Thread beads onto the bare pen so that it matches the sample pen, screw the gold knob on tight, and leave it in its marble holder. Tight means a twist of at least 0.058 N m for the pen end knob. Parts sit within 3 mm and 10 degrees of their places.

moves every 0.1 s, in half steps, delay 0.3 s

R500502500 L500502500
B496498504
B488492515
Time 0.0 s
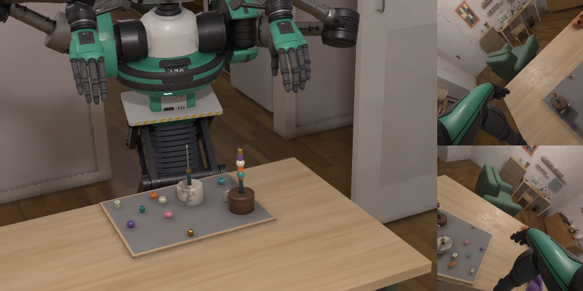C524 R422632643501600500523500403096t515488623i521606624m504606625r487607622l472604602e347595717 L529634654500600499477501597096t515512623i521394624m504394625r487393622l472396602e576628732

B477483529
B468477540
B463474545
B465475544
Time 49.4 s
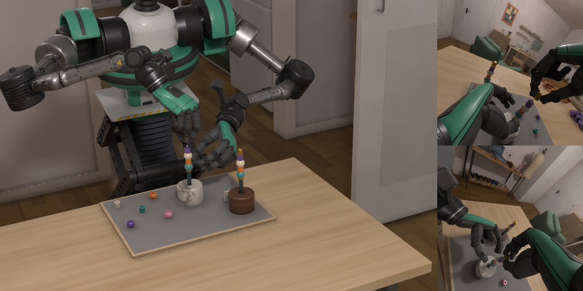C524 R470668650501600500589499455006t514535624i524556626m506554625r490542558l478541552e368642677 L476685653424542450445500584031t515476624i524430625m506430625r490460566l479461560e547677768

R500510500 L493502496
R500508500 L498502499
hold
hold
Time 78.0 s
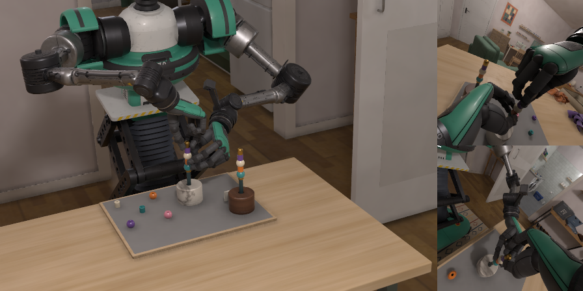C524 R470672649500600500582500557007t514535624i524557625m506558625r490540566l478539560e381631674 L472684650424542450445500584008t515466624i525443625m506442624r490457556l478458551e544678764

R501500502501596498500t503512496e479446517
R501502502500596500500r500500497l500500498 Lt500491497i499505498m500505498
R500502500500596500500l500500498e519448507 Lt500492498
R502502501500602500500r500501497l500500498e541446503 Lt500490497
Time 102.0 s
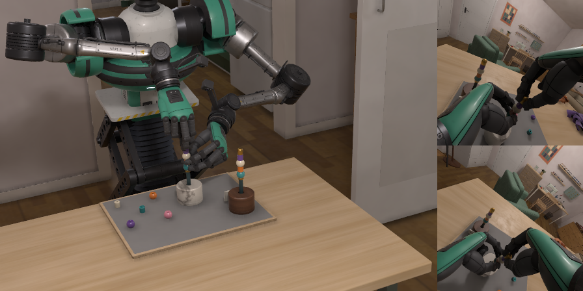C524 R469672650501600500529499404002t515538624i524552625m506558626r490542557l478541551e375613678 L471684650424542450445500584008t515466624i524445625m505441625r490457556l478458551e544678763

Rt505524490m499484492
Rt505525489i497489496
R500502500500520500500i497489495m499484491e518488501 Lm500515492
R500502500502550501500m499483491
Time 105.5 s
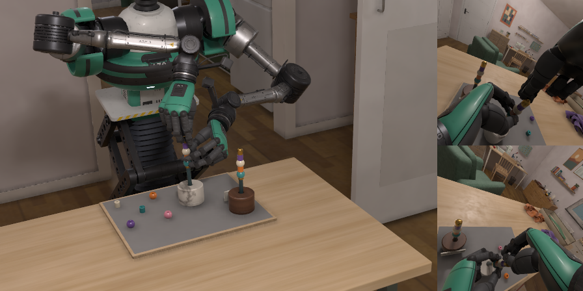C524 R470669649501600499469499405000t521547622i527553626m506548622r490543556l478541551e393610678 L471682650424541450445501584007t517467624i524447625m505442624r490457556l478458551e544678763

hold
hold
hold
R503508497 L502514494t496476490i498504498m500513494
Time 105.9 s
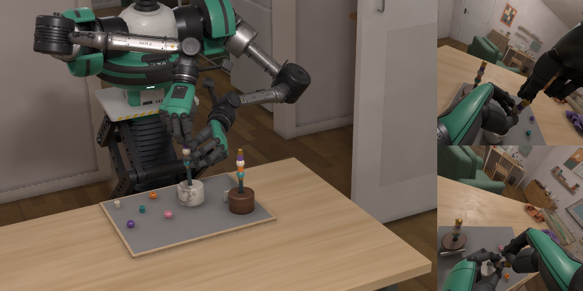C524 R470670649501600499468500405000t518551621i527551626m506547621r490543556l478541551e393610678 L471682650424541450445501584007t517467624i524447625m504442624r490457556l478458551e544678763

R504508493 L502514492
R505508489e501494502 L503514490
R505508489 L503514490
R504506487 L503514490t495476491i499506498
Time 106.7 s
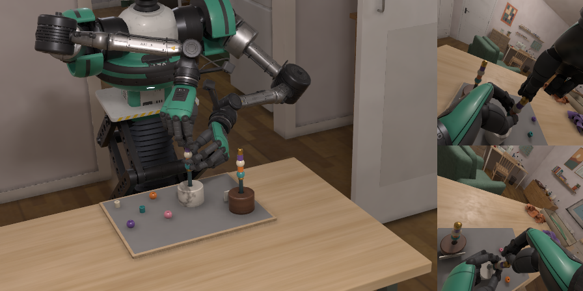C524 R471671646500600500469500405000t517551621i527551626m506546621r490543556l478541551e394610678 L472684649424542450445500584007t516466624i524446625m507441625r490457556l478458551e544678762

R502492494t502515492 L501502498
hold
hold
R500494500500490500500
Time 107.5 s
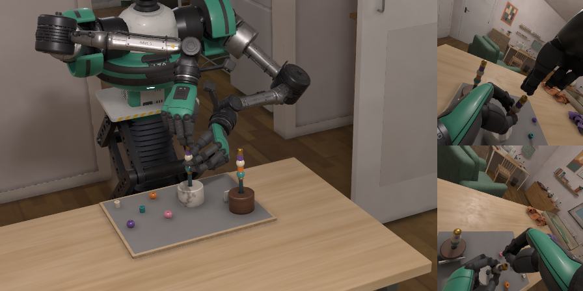C524 R472668643500600500474500404000t517550621i524553626m506546621r490543556l478541551e394610678 L472684648424542450445500584007t515466624i524445625m507442625r490457556l478458551e544678761

R495498511500384500500i501511501m500515504r500499503e405526506
R495500511501384498500t499492501i499505499r500500502e415536507
R497504512501386498500t501498501i499501499l500500502e436542505 Lt497478491i498508497m498515493
R498506508501392498500t501500501r500500502e458544501
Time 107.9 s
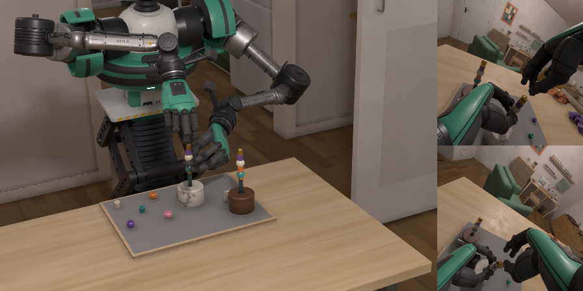C524 R471665644500600500533500405018t514530623i526565627m506561625r490541562l479539557e381611678 L472684648424542450445500584007t515465624i524445625m507442625r490457556l478458551e544678761

R498508506501398498500i499500500r500500502e483542495
R499512502501418496500m501500500e498534493
R500518500501442496500t501501500i499499499e504530493
R500522500502468499500
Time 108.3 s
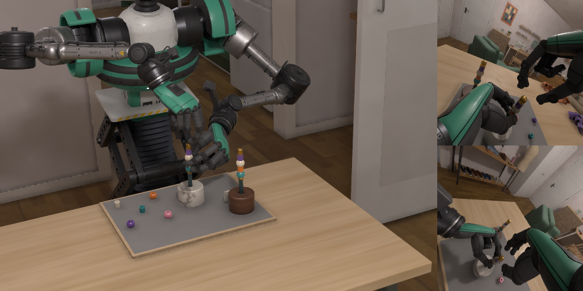C524 R471665646499600500589501454026t514526624i525568626m505567626r490541565l478539560e368618679 L472684648424542450445500584007t514466624i524446625m504442625r490457556l478458551e544678761

R500524500502488501500t501501501
R500520500m500500499
R500516500
R500514500
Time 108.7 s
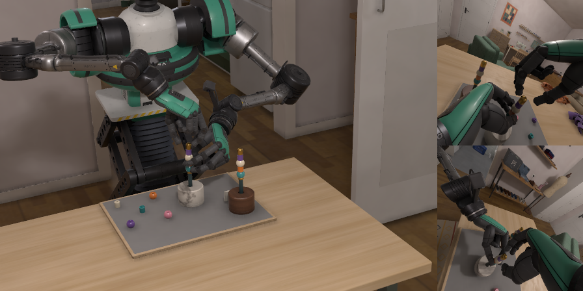C524 R470669647500600500599500489025t515527624i524566625m506567626r490541566l479539560e368624677 L472684647424542450445500584007t514466624i524446625m504442625r490457556l478458551e544678761

R500512500
hold
hold
R500502500
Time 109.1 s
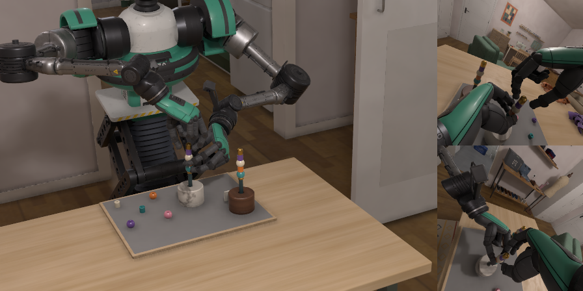C524 R471671647500600500599500488024t515527625i524566625m506567625r490541566l479539560e368626677 L472684648424542450445500584007t514465624i524446625m504442625r490457556l478458551e544678761

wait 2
R502502501500502500500t500506499i500496500m500496500
R503502503500506500500
R503502503500508500500t500505500i500496500m500496500
R502502501500508500500t500503500i500496500m500496500
R500502500500510500500t500503500i500496500m500496500
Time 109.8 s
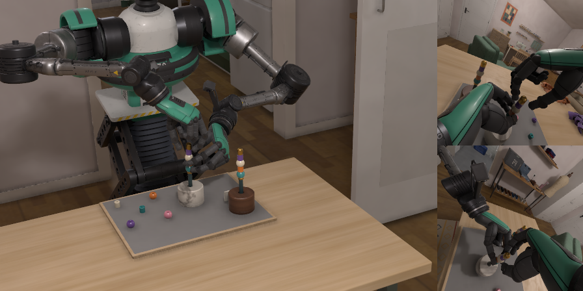C524 R471672647500600500599500488022t515528625i524566625m506566625r490541566l479539560e368626677 L472684648424542450445500584007t514465624i524446625m504442625r490457556l478458551e544678761

R500502500500516500500t500504500i500496500m500496500
R499502502500538500500i500496500m500496500
R499502502500558500500t500499500i500501500m500496500
R499502502500570500500i500501500m500495500e500466506
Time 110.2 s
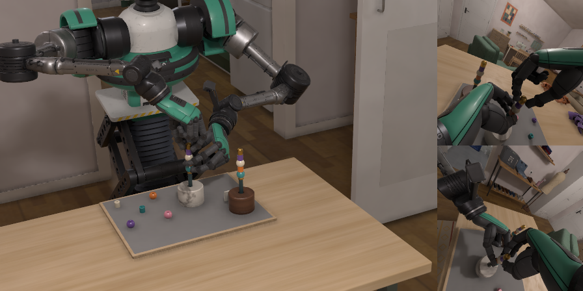C524 R471672647500600500598500482011t515534624i524560625m506560625r490541566l479539560e368625677 L472684648424542450445500584007t514465624i524446625m504442625r490457556l478458551e544678761

R499502502500574500500m500495500
R500502500499574502500m500495500
R500502500499570502500t501510497i499495498m500497498r500500499l500500499e530472498
R502502501498546499500t502520493i498490496m499494495r500500497l501500497
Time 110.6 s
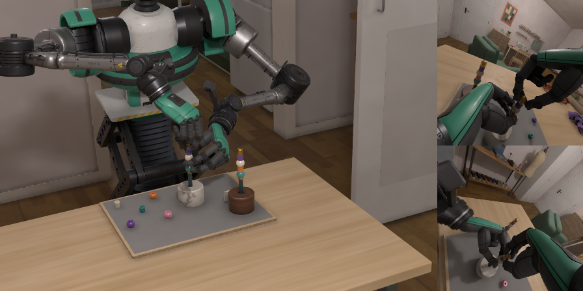C524 R471672647500600501587500450009t515534624i524560626m506555625r490541566l479539560e367621678 L472684648424542450445500584007t514465624i524446625m504442625r490457556l478458551e544678761

R501502502498520499500t503526490i498487495m499492494
Rt503520492i498488496m499495497r500500497l501501497
Rt504517493m500497499r500500497
Rt504517493i497486495l500500498 Lt496478491i498508497m501515492
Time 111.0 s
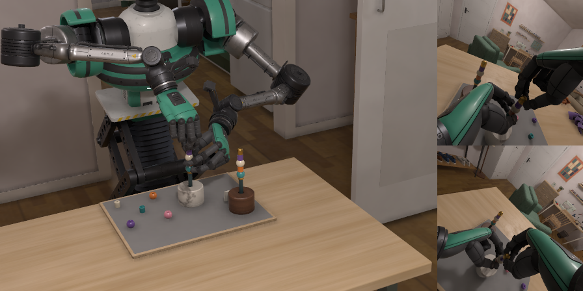C524 R471672647500600500557500418002t514537623i524559625m506550623r490541564l479539558e372616678 L472684647424542450445500583007t514465624i524446625m504442625r490457556l478458551e544678761

Rt502509497i498493497m500499499r500500499l500500499
Rt499500500i500500499m500500499r500500502l500500501
Rt500499500i500501500m500501500r500500502
Rt500499500i500501500m500502500
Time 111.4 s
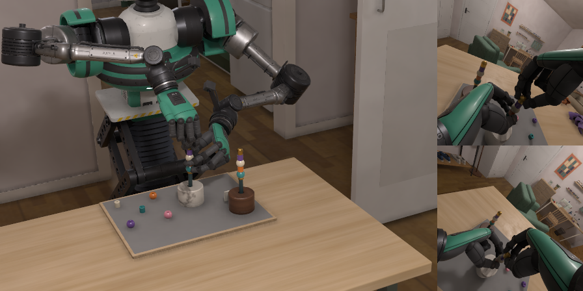C524 R471672647500600499555499416000t514540623i525560625m506546621r490541561l479540555e372616678 L472684647424542450445500583007t514465624i524446625m504442625r490457556l478458551e544678761

Rt500499499i500502500m500503500
Rt500498499i500503500m500504500
Rt500493500i500506500m500512502r500500501l500499501
Rt501491501i499503500m500514504r500500502l500500502
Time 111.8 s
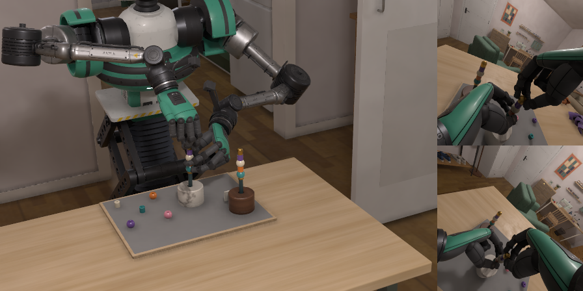C524 R471672647500600500555499417002t514537624i525561625m506547621r490541562l479540556e372616678 L472684647424542450445500583007t514465624i524446625m504442624r490457556l478458551e544678761

Rt501494501i499501500l500500502
Rm501506502r500500502l500500502
R500502500502478501500
R502502499502440501500
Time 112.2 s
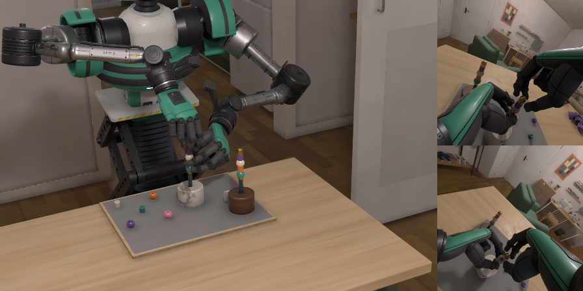C524 R471672647500600500555499417017t514531623i525566625m506559623r491540563l479539557e372616678 L472684648424542450445500584006t514466624i524446625m504442624r490457556l478458551e544678761

R502502499502412501500r500500501
R502502499502402499500e482530499
R502500501501406498500m500501500 Li498509497m502516492
R502500499501438498500
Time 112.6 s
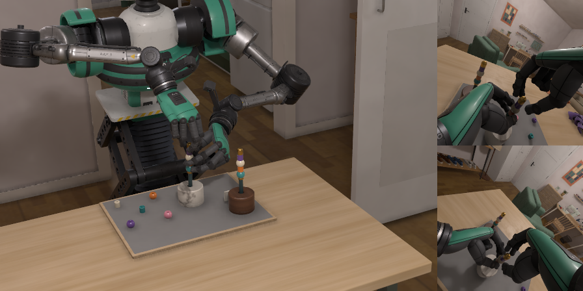C524 R471672648499600500569501427022t515528624i524565625m507564625r491540565l479539559e370618678 L472684648424542450445500584006t514466624i524446625m504442624r490457556l478458551e544678761

R502502501501474498500
Lm497512494
hold
hold
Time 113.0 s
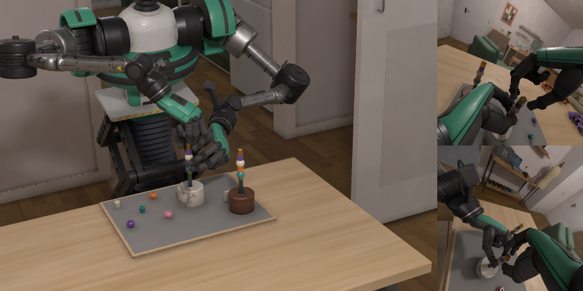C524 R472672647499600500598501478022t515528624i524565625m507565625r491540566l479539559e368624677 L472684648424542450445500584006t514466624i524447625m508442624r490457556l478458551e544678761

R498504499500502500500t500504500i500495500m500496500 Lt499477491m498513494
R498504501500506500500
R498504501500508500500i500495500m500496500
R498502501500508500500t500503500i500495500m500496500 Li498508496m500514493
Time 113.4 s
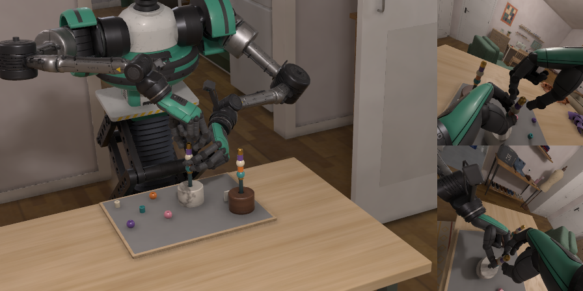C524 R472671648500600501598500480022t515528624i524565625m507565625r491540566l479539559e368624677 L472683648424542450445500584006t513466624i524447625m507442624r490457556l478458551e544678761

R500504500500510500500t500503500i500495500m500496500
R500502500500518500500t500503500i500495500m500496500
R500504500499544502500t500503500i499500499m500496500
R500502500499570502500t500499500m500496500e505462505
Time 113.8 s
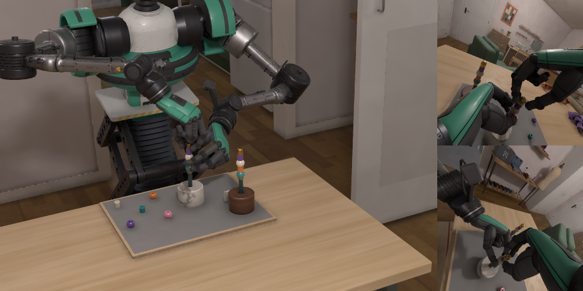C524 R471672648500600500597500475013t515532624i524559625m507560625r491540566l479539559e368624678 L472683648424542450445500584006t513466624i524447625m506442624r490457556l478458551e544678761

R502502501499586502500m500498500 Lt500477491m498513494
R502502501500590500500t501509498i499493499m499497499r500500499
R502502501500592500500t502519494i498489497m499493496r500500497l500500497e549464497
R500502500498586501500t503525490i498486495m499489494l501500497
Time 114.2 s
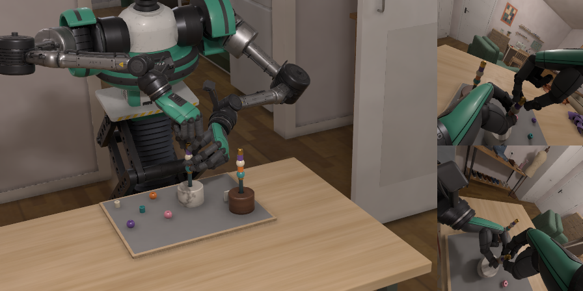C524 R471672648499600501586501450008t514534624i524558625m507556625r491540566l479539559e368620678 L472683648424542450445500584006t513466624i524447625m507443624r490457556l478458551e544678761

R500502500498556501500i497486494r499500497
R500502500499524502500t506522491i497484494r499500497l501501498 Lt501477491m500514493
Rt506518493i497486495m500493497l500500498
Rt507514495i497489496m500495498r500500497l500500498
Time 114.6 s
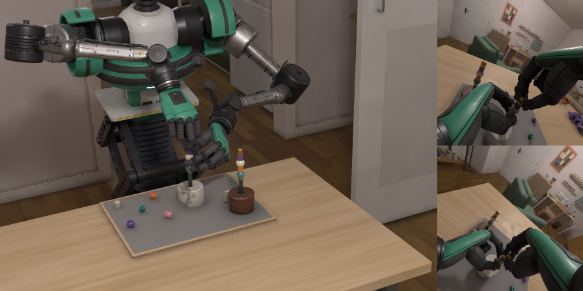C524 R471672648500600501542501409002t512538623i524557625m506553624r491540563l479540557e376613678 L472683647424542450445500584006t513466624i524447625m506442624r490457556l478458551e544677761

R500502500500500500500l500500498
R502502501i497489496m499496498r500501497l500501498 Lt502477491m497512494
Rt506517494i497487495l500501498
R500502500500506500500t507519493i497486495m500495497r500501498l500501498
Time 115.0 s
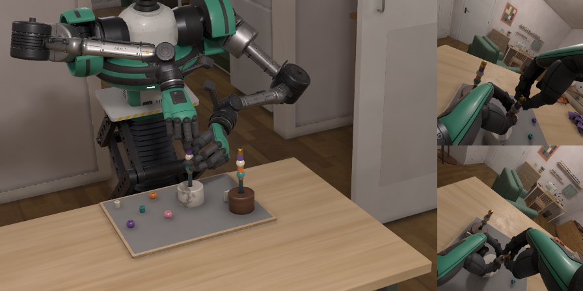C524 R471672648500600500532500405002t512538623i525556626m506552624r490540560l479540555e378613678 L472684648424542450445500584006t513466624i524447625m508443624r490457556l478458551e544677761

R500502500500528500500t507515494i497487495m500497498r500501498 Lm499514493
R500502500502550501500t507515495l500501499
R501502502501562502500r500501499e558484500
R502502501499560502500t508517494i495485494r500502499
